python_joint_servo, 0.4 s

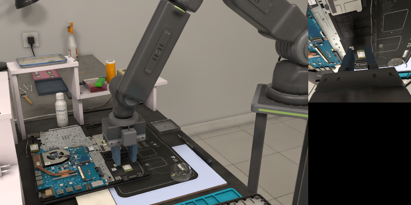R joints -40 50 101 -6 28 -90, 378 248 45, 4 -3 -100, -71 -71 -1, 31. Camera 42 901 477, 34 -87 -36, -93 -36 0
arm.servo_j([-0.707, 0.877, 1.761, -0.097, 0.496, -1.566])
arm.gripper.move(0.031)

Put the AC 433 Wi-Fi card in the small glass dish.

arm.servo_j([-0.670, 0.872, 1.612, 0.019, 0.387, -1.698])
arm.gripper.move(0.000)
